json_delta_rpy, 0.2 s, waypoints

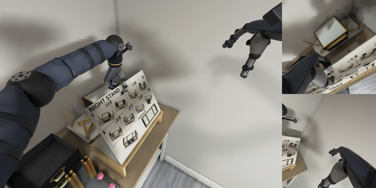R 519 -250 563, 42 4 -91, 90 8 42, 96, tips 15 -12 123, 23 106 124, 6 106 125, -10 40 66, -21 39 60. L 667 130 339, -23 -44 -87, -41 -77 50, 26, tips 15 -26 124, 24 -67 126, 6 -67 125, -10 -40 65, -21 -39 60. Base. Head 3 35. Camera 138 6 689, 82 5 -57, 6 -100 0

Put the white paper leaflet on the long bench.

{"right": {"position": {"x": 0.2, "y": -0.5, "z": -0.3}, "rotation": {"roll": 0.1, "pitch": -0.1, "yaw": -0.1}, "thumb": {"thumb_x": -0.2, "thumb_y": 0.3, "thumb_z": 0.1}, "index": {"index_x": -0.2, "index_y": 0.1, "index_z": 0.0}, "ring": {"ring_x": 0.1, "ring_y": -0.1, "ring_z": 0.9}, "little": {"little_x": 0.3, "little_y": 0.0, "little_z": 0.4}}, "left": {"position": {"x": -0.6, "y": -1.4, "z": -2.6}, "rotation": {"roll": -0.6, "pitch": 0.1, "yaw": 0.0}, "grip": 0.08, "thumb": {"thumb_x": 0.1, "thumb_y": -8.5, "thumb_z": 0.0}, "index": {"index_x": 0.0, "index_y": 11.1, "index_z": 0.1}, "middle": {"middle_x": 0.0, "middle_y": 9.7, "middle_z": 0.1}, "ring": {"ring_x": -0.3, "ring_y": -0.3, "ring_z": 1.5}, "little": {"little_x": -0.1, "little_y": -0.1, "little_z": 0.1}}}
